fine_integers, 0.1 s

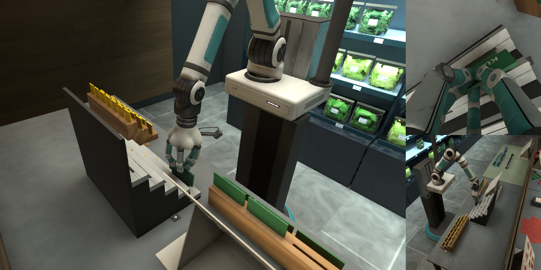R 526 69 91, 10 1 -100, 100 0 10, 13, tips 0 -10 145, 10 -2 149, 8 14 146, -9 14 146, -11 -3 147. Base. Camera 925 573 627, -58 -61 -55, -74 68 3
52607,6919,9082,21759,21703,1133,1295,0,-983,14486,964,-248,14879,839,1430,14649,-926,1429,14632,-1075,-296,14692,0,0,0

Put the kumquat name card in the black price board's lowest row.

52695,7021,8677,21855,21949,1047,0,0,-704,14402,559,353,14577,620,847,14380,-716,949,14408,-668,94,14417,-4,21,2
